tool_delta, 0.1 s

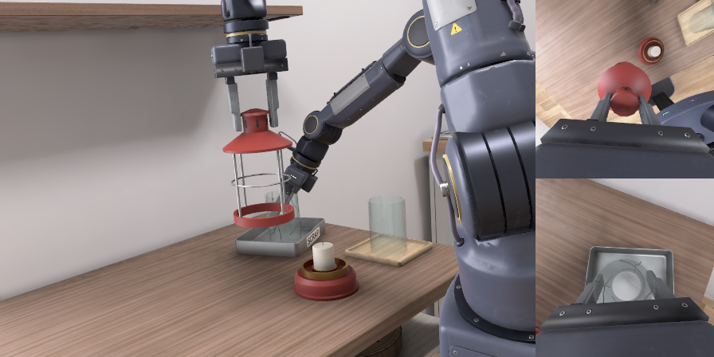R -4 326 1261, -52 84 15, 27 -1 96, 77. L -27 77 861, 0 100 1, 99 0 17, 47. Base. Camera 413, -2 19 98, 100 9 0

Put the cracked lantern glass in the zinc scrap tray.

R495500507500500500525 L500500499500500500490 B500500500
